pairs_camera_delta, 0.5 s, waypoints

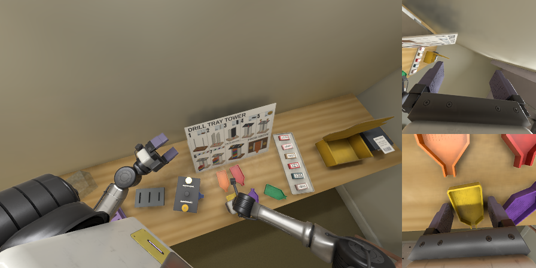R 170 347 776, 0 39 92, 92 -35 15, 71. L -120 43 579, 76 -62 21, -21 -54 -82, 94. Base. Camera 867, 0 -39 -92

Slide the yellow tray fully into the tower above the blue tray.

R: position x=+0 y=+1 z=+3 rotation rx=+0.1 ry=+0.0 rz=+0.0 grip=-29 | base forward=+0 left=+0 turn_left=+0.0
